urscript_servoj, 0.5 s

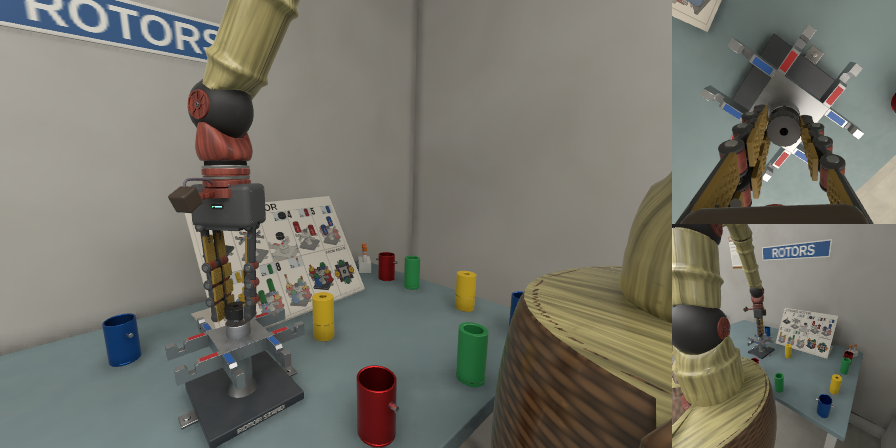R joints -44 16 30 99 1 34 80, 406 373 152, 0 1 -100, -60 -80 -1, 31. Torso joints 280. Base. Camera -45 396 349, 91 -38 -18, -39 -92 -2
servoj([-0.7731, 0.2873, 0.5207, 1.7319, 0.0209, 0.5900, 1.4025])
rq_move(195)
set_torso([0.280])
set_base([0.000, 0.000, 0.0000])

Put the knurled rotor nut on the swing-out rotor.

servoj([-0.7720, 0.2869, 0.5238, 1.7306, 0.0251, 0.5912, 2.4219])
rq_move(174)
